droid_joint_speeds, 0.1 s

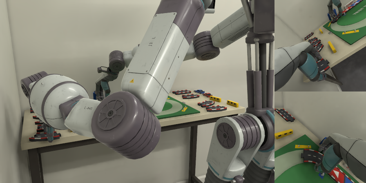R joints 65 -8 -85 63 26 -64 65, 666 349 29, -4 2 -100, 96 27 -3, 57, tips 21 18 153, 30 95 155, 6 95 154. L joints -24 31 39 107 57 -61 -25, 345 639 12, 1 0 -100, -100 2 -1, 60, tips 21 -18 153, 30 -98 155, 6 -98 155. Torso joints 568. Base. Camera -653 627 418, 91 -33 -25, -34 -94 -1

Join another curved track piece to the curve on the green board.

[0.09, 0.48, 0.02, 0.74, 0.27, 0.06, -0.51, 0.47, 0.000, -0.028, 0.000, 0.000, 0.033, 0.000, 0.000, 0.035, 0.001, 0.00, 0.00, 0.00, 0.02, -0.02, -0.01, 0.02, 0.61, 0.000, 0.014, 0.000, 0.000, 0.000, 0.000, 0.000, 0.000, 0.000, 0.000, 0.000, 0.000, 0.00]
